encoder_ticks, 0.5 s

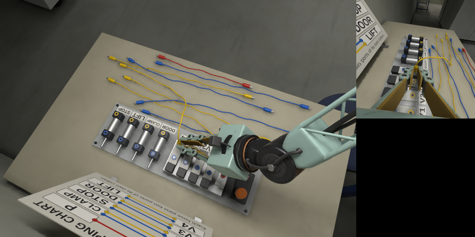R joints -52 52 99 -95 34 137, 766 640 90, 71 1 -71, 1 -100 0, 12. Torso joints 145. Camera 647 814 839, 22 -31 -92, -90 -42 -8
1456,2640,3175,966,2430,3612,12,145

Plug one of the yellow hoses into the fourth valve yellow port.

1457,2652,3173,956,2428,3624,0,145
